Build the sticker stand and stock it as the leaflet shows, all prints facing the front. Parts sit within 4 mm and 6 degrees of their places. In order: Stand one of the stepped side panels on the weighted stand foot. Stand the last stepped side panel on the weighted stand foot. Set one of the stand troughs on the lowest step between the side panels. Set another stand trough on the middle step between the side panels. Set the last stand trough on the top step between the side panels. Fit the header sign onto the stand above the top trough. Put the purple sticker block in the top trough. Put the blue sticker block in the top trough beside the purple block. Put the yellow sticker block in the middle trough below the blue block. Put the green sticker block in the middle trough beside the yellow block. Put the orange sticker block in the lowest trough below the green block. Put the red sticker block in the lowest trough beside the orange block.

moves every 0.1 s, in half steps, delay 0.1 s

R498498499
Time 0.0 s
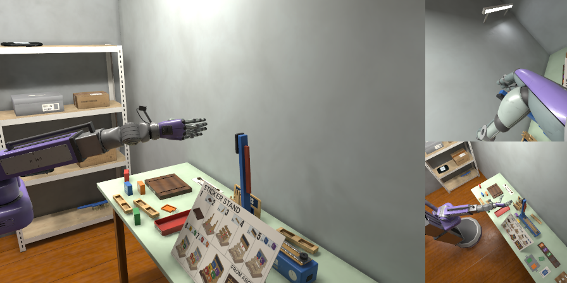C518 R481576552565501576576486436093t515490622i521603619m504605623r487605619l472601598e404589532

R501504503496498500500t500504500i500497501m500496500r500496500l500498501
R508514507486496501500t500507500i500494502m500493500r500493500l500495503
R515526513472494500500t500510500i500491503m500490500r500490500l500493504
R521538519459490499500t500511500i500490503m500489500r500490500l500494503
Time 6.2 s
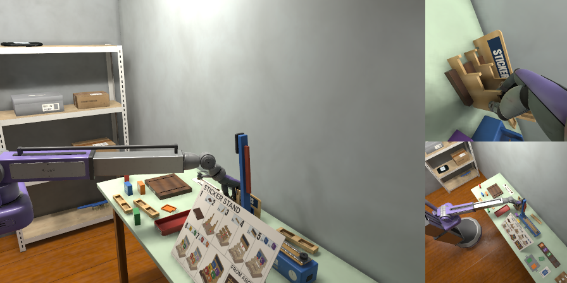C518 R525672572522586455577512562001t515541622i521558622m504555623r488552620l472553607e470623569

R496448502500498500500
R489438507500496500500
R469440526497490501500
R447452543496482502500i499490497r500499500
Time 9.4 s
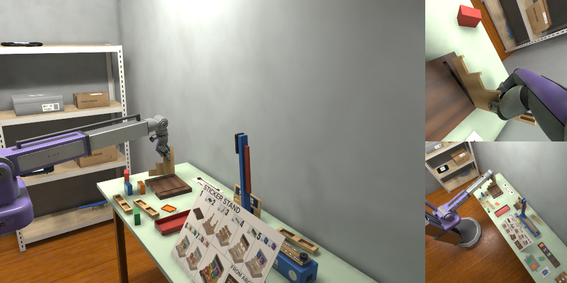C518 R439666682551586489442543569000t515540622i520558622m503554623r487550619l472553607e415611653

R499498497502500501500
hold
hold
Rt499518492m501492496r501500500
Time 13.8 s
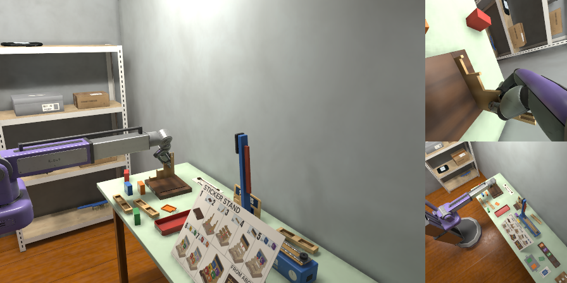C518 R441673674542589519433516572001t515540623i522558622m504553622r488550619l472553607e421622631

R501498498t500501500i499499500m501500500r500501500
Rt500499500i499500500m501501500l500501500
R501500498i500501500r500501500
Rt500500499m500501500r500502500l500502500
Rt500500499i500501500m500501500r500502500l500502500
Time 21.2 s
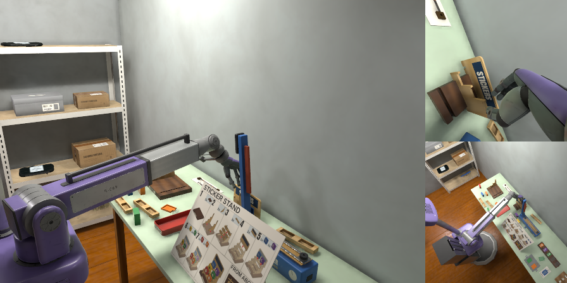C518 R530658585526587457573512568024t515528622i521567623m504567623r488567620l471571608e482610567

R509510492501506498500
hold
R499498497500500500500
hold
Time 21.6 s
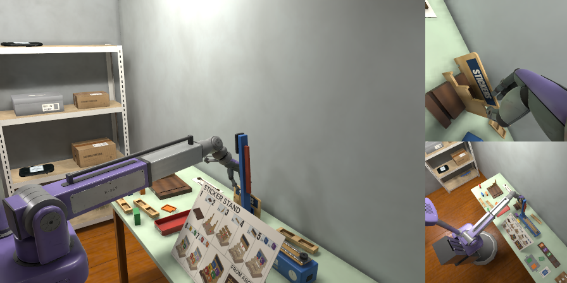C518 R532660585523586455578511562024t515528622i521567623m504567623r488567620l471571608e484612569

R499500497
R502510492
R505520487
R508532479
R510540475
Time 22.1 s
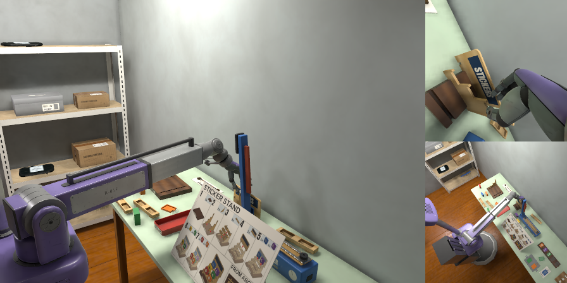C518 R533663583523586455578511562024t515528622i521567623m504567623r488567620l471571608e484614568

R510540475
R509534480t500503500m500498500r500497500l501502500
R507524483t500506500i500497500m500495500r500494500l501499500
R504516489r500494500
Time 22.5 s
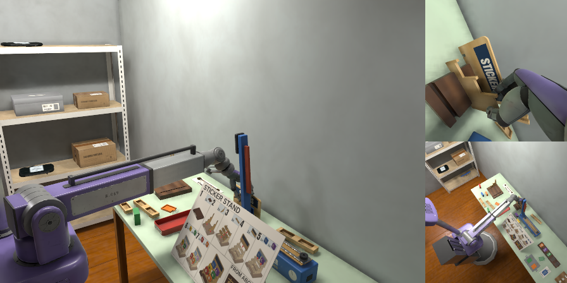C518 R535672579523586455578512562022t515530622i521567623m504566623r488566620l472572608e486622565

R501508491t500505500i500497500m500495500r500494500
Rt500504500i500497500m500495500r500494500
Rt500504500i500497500m500495500r500494500
Rt500504500i500496500m500495500r500494500l500505500
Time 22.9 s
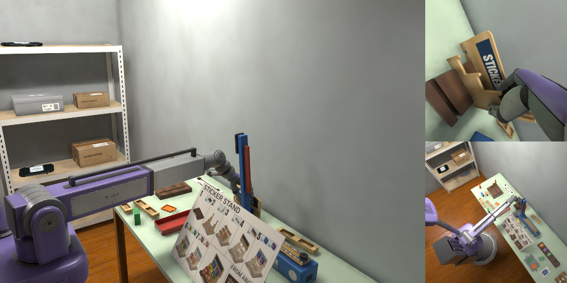C518 R536674578523586455578511562010t515536622i521563623m504559623r488558620l472570608e487624563

Rt500504500i500496499m500495500r500495499
Rt500504500i500495499m500495500
Rt500499500m500499500
Ri500500501m500501499
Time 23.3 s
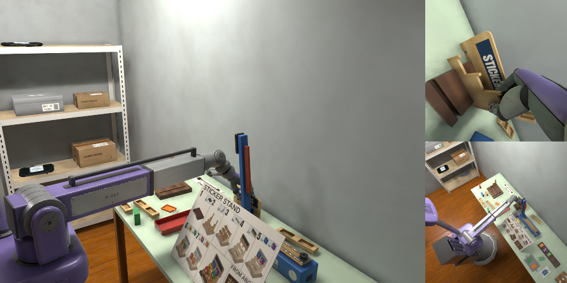C518 R536674578523586455578511562004t515538623i521558622m504555624r488552619l472575608e487624563

Rt500507498i500503501m500498499r500501500
Rt501515494i500499500m501495498
Rt502521491i499494498m501493497l500499500
Ri499492498m501491496r500497499
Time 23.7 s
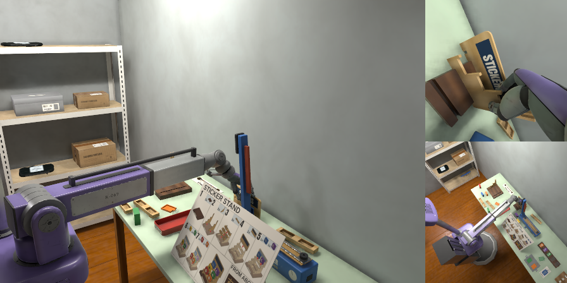C518 R536674578523586455578511562002t515541622i521559622m504556623r488554619l472575608e487624563

R498494499m500490496
R498482499r500496498l500498500
R499466497499500502500l500497500
R498448499499498502500
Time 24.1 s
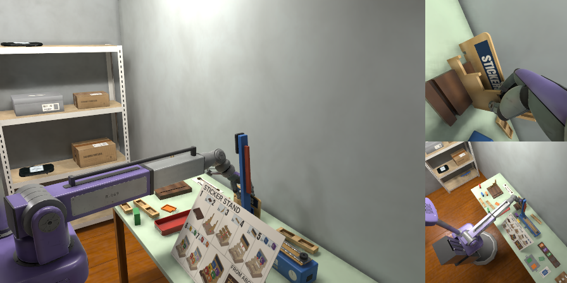C518 R536670578523586455577512562001t515541622i520558622m503555623r487552619l472572608e487621563

R492434507500494500500r501499500l500498500
R469438526497482501500l500497500
R443452546495470504500
R428468560492462507500
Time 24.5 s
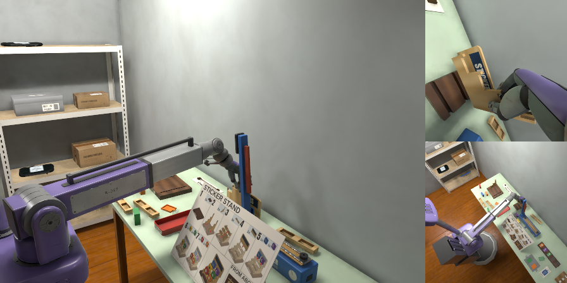C518 R531660582526586456571514569000t516541622i520558622m503554623r488552619l472570608e484613564

R420482567492456507500
R418490570492454507500t501518492l500498500
R417492572492454507500
R417494572491454508500
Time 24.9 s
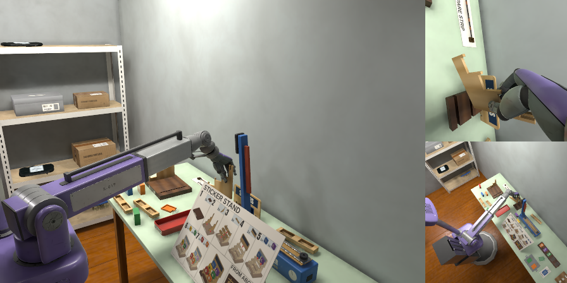C518 R515656597536584460545522586000t516541622i520558622m503554623r488552619l472568608e473608571

R415496571491454508500
R418498570491454508500
R417500572492454509500
R418500570492454509500
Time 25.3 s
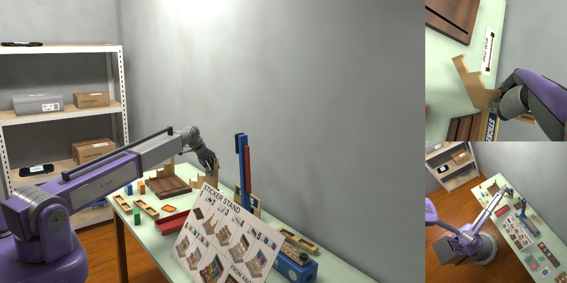C518 R497656613544583467513530594001t516541622i520558622m503554623r488552619l472567608e462606581

R417502572492452509500
R418504570491452508500t500518492
R418506570492454507500
R419508571493454508500
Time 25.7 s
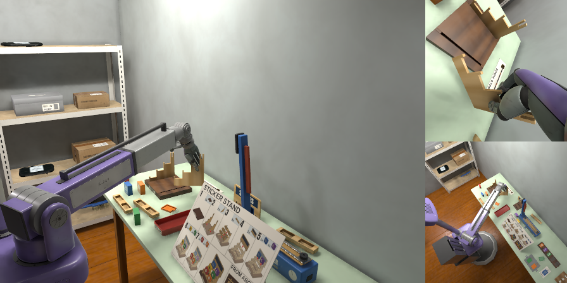C518 R480657629549584477479537590001t516541622i520558622m503554623r488552619l472567608e453605592

R420510569492454509500
R424518567492456509500
R430528561493462508500
R454534540494474506500
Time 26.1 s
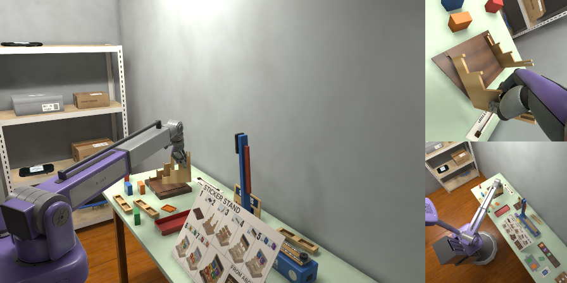C518 R463660644550586489449540576001t515541622i520558622m503554623r488552619l472567608e445606606

R476534518498486503500
R493522505501494503500
Rt499517492m502491495
R499498497
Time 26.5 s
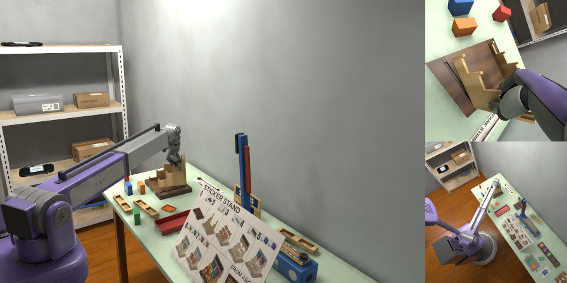C518 R458667649549587492441540570001t515541622i520558622m503554623r488552619l472567608e442611612

hold
R499496497499500502500
R499498497494492503500
R499500497490484506500
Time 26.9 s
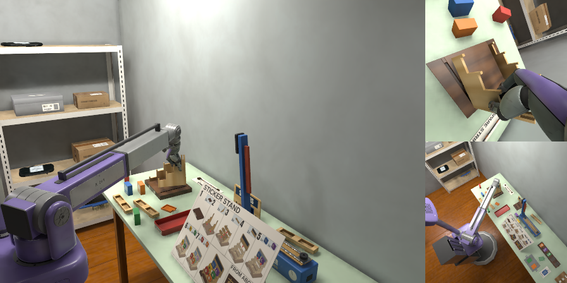C518 R458667649549587492440540569001t516541622i520558622m505554623r488552619l472567608e443611613

R499502497493488505500
R500504496
R499506497
R500506500502500501500
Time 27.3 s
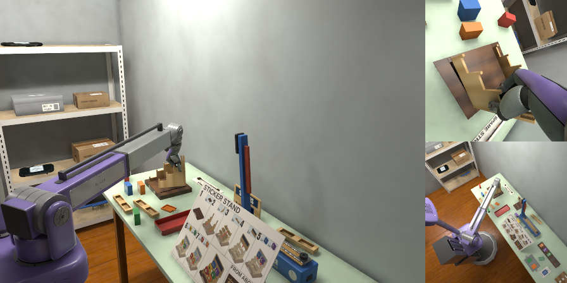C518 R458668649547588491434542563001t516541622i520558622m505554623r488552619l472567608e445612615

R501502498507500504500
R503498490512500507500
R506496485516500509500
R506496485516500509500
